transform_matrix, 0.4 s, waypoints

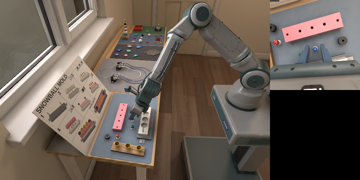R 625 89 43, 40 -11 -91, -28 -96 0, 30. Base. Camera 557 713 740, 6 -76 -64, -100 -6 -3
matrix: 0.874 -0.277 0.400 0.625 -0.252 -0.961 -0.114 0.089 0.416 -0.001 -0.910 0.043; gripper: 0.030
base: 0.000 0.000 0.000

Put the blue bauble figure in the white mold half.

matrix: 0.874 -0.277 0.400 0.626 -0.252 -0.961 -0.114 0.090 0.416 -0.001 -0.909 0.028
